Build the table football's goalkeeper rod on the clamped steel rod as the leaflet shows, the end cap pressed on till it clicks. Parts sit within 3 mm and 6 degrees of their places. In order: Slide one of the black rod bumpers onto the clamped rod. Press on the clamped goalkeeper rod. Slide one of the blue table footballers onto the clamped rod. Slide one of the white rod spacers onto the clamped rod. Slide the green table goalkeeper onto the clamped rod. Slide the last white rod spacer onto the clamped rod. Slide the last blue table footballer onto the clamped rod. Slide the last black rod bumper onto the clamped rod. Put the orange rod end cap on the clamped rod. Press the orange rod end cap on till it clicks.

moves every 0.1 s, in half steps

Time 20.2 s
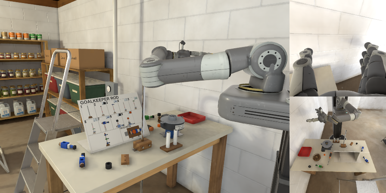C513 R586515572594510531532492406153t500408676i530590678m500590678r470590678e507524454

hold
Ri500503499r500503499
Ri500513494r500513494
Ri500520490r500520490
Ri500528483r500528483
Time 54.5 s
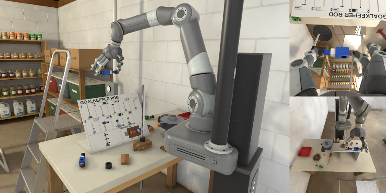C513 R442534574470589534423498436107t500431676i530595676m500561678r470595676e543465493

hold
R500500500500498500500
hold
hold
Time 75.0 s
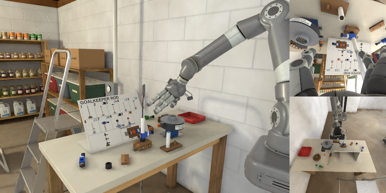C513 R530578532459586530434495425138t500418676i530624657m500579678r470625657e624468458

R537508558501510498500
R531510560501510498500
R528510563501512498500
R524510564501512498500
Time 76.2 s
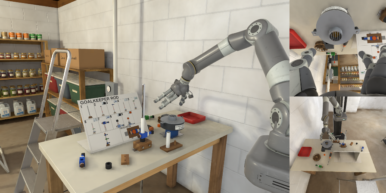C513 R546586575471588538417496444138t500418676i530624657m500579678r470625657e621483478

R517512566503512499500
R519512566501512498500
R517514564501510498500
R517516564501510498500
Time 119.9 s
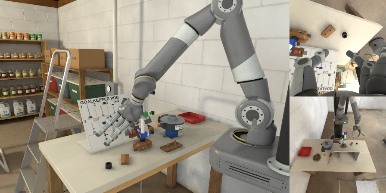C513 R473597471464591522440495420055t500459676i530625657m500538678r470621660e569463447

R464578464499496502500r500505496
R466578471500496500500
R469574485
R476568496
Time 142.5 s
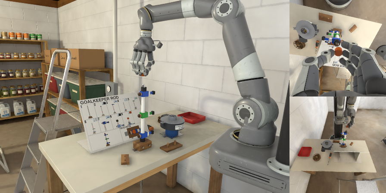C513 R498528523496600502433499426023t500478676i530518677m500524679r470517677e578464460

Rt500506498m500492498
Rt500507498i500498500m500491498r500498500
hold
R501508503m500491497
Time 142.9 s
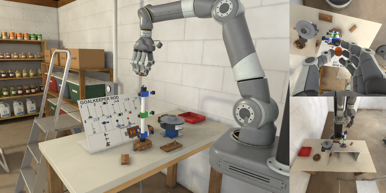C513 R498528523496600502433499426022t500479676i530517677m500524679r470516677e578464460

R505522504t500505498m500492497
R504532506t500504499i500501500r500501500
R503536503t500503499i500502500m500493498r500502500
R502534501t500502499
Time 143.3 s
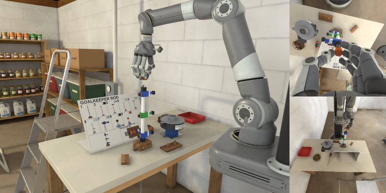C513 R498534524496600502433499426022t500479676i530517677m500524679r470516677e578464460

R500528500
R500522500t500504499m500492498
R500520500t500507498i500499500m500492498r500499500
R502520501t500508498i500498500m500491498r500498500
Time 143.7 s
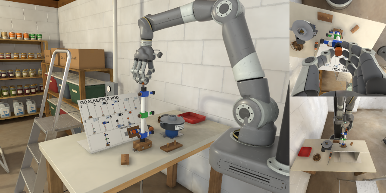C513 R498540524496600502433499426022t500478676i530518677m500524679r470517677e578464460

R502520501
R500516500t500506498i500499500m500491498r500499500
Rt500504498i500501500m500492497r500501500
Rt500502499m500493498
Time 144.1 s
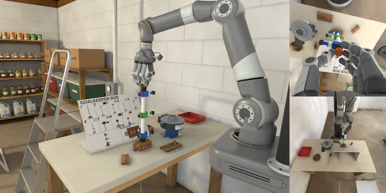C513 R498543524496600503433499426022t500479675i530517677m500524679r470516677e578464460

Rt500501499i500502500r500502500
Rt500503499
Rt500502500i500500501m500497499r500500501
Rt500501500i500499500m500501500r500499500
Rt500499500i500501500m500502500r500501500
Rt500497500i500503500m500503500r500503500
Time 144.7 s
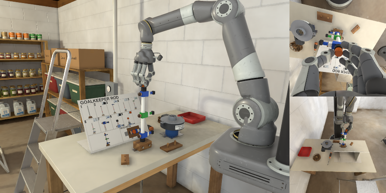C513 R498543524496600502433499426025t500478676i530518677m500526679r470517677e578464460

Rt500496500i500504500m500503500r500504500
Rt500494500i500506500m500504500r500508500
R500500500i500506500m500501499
Rm500499499r500506500
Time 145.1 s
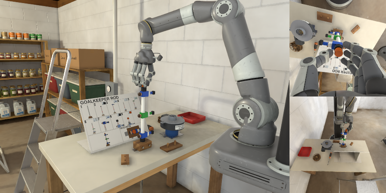C513 R498543524496600502433499426033t500473676i530524677m500529679r470524677e578464460

Rt500498500
hold
R500490500m500499500
R499476497497500503500
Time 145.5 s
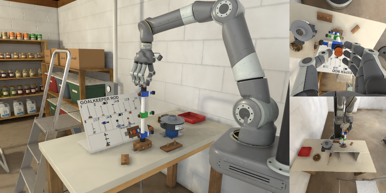C513 R498542524496600502433499426034t500471676i530526678m500528678r470527678e578464460

R498468495494500506500
R496472494493502508500
R495482496494500506500
hold
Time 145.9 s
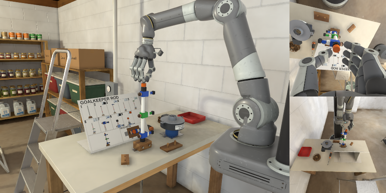C513 R497537523491600498433492426033t500471676i530526678m500527678r470527678e579464460

hold
hold
hold
Rt500505500i500496500m500496500r500496500
hold
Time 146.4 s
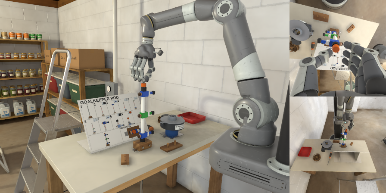C513 R497537523491600497433492426030t500473676i530525678m500526678r470525678e579464461

Rt500505500m500495500
Rt500505500i500496500m500496500r500496500
Rt500505500m500496500
Rt500505500i500496500m500496500r500496500
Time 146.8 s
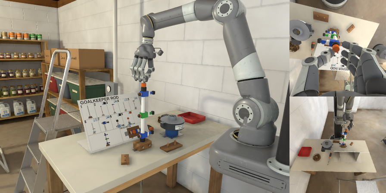C513 R497537523491600497433492426019t500479676i530520678m500521678r470521678e579464461

Rt500505500i500496500m500496500r500496500
Rt500505500m500496500
Rt500505500i500496500m500496500r500496500
Rt500505500i500496500m500495500r500496500
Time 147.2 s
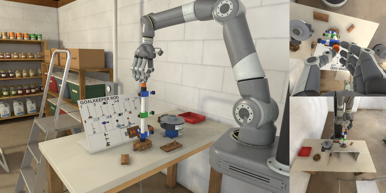C513 R497537523491600497433492426009t500484676i530516678m500516678r470517678e579464461

Rt500505500m500495500
Rt500505500i500496500m500495500r500496500
Rt500505500i500496500m500495500r500496500
Ri500496500m500495500
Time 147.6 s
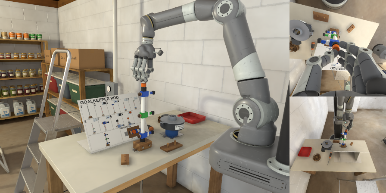C513 R497537523491600497433492426000t500489676i530512678m500511678r470512678e579464461

R500504500i500496500m500496500r500496500
R502512501i500496501r500496501
R502516501r500496500
R500516500t500503499i500500499r500500499
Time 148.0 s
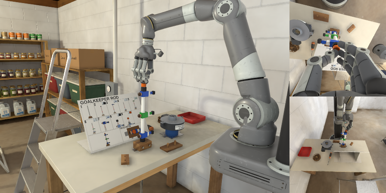C513 R498538523491600498433492426000t500491676i530508679m500510679r470508678e579464461

R499524497t500509496i500497498m500492497r500497498
R499530497t500516492i500493496m500488495r500494497
R497534497t500519491i500492496m500486494r500492497
R497540497t500514494i500496498m500488495r500496498
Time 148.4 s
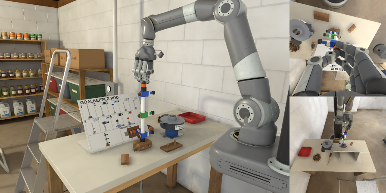C513 R498539523490600499433492426000t500495673i530501674m500512679r470502675e579463460

R497546497t500509497i500501501m500489497r500501501
R495552496t500504499i500504502m500490498r500505502
R495554496t500501501i500506503m500491499r500506503
hold
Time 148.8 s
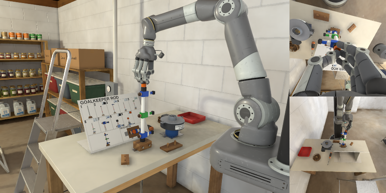C513 R498539524490599499433492426000t500496672i530505677m500515680r470506677e579463460

hold
R494528494t500497502i500503500m500492497r500503500
R494502494t500486504i500512501m500503499r500512501
R496466494t500479503i500521501m500509499r500521501
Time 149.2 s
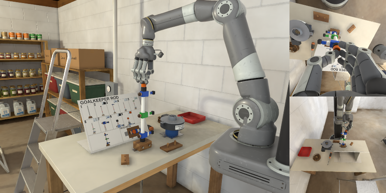C513 R498538523491600497433492426001t500490674i530513678m500515679r470514678e579464461

R501428498t500474502i500517500m500517499r500521500
R506406500t500478501i500516500m500517499r500515500
R506408502
R504412501
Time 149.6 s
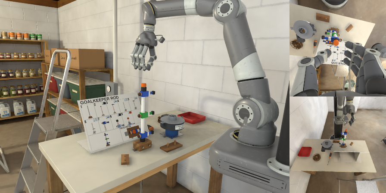C513 R499519523491600497433492426043t500466676i530532678m500532678r470532678e579464460

R504416501t500497500m500502500
R506430502
R506450502
R504470501
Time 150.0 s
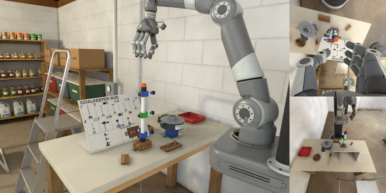C513 R500505523490600497433492426045t500465676i530533678m500533678r470532678e577465462

R502484501
hold
hold
hold
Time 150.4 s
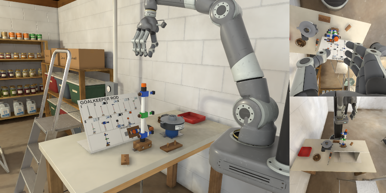C513 R500504523491600497433492426045t500465676i530533678m500533678r470532678e576465462

R500500500
hold
hold
hold
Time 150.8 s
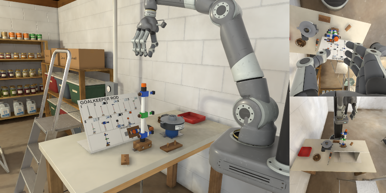C513 R500504523491600497433492426045t500465676i530533678m500533678r470532678e576465462

hold
hold
hold
hold
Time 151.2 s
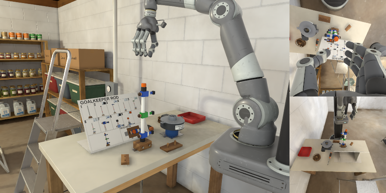C513 R500504523491600497433492426045t500465676i530533678m500533678r470532678e576465462

done
